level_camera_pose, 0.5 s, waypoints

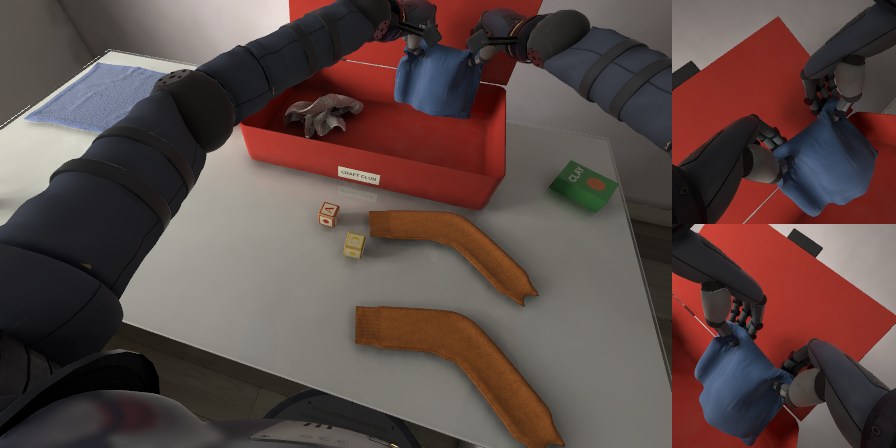R 279 341 652, -6 87 48, -5 -49 87, 5, tips 17 39 124, 20 61 126, 4 59 126, -13 53 122, -27 54 109. L 179 342 683, 32 87 37, -54 49 -68, 3, tips 18 -42 123, 21 -61 126, 4 -58 125, -13 -53 122, -27 -54 109. Base. Head 15 55. Camera 530, 0 82 57, 100 0 0
R570585413494587548495451587005t500500500i500500500m500500500r500500500l500500500 L545585421532587537446549432003t500500500i500500500m500500500r500500500l500500500 B500500500 E500500

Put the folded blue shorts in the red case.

R570596411493590543496456590000t500512496i500489497m501494498r500500499l500501500 L544597420530590532445544429000t500484493i499515495m501506497r500500499
